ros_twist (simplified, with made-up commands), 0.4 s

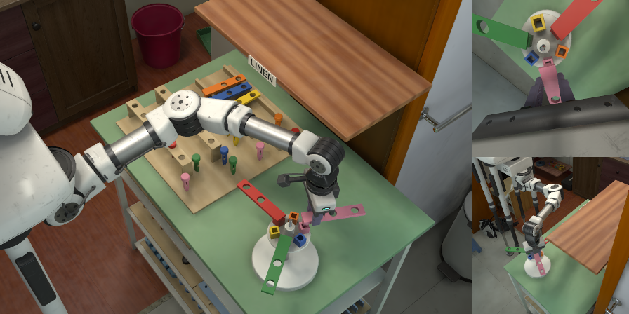R 730 -360 210, 0 0 -100, 45 90 0, 28. Camera 84 -879 1411, 39 50 -77, 80 -61 1

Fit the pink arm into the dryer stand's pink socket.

twist: {linear: {x: -0.001, y: -0.001, z: -0.013}, angular: {x: 0.00, y: 0.00, z: 0.00}}
gripper: {position: 0.000}
